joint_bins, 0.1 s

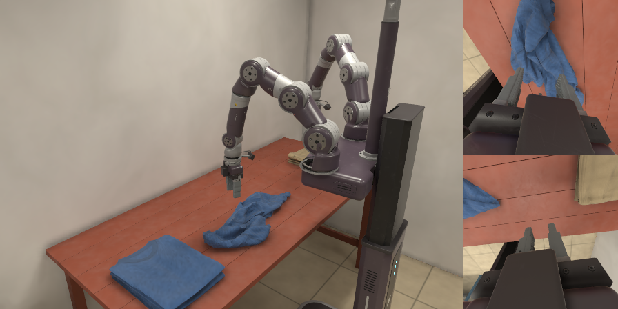R joints 34 23 14 110 0 33 -34, 360 -399 1110, 0 1 -100, -2 -100 -1, 28. L joints 9 38 13 117 1 13 49, 392 236 1013, 0 0 -100, 86 -51 -1, 60. Torso joints 869. Base. Camera -381 1255 1690, 56 -74 -38, -80 -60 -2

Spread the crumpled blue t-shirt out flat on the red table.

128 128 128 128 128 128 129 75 129 128 128 128 128 128 127 163 128 128 144 128
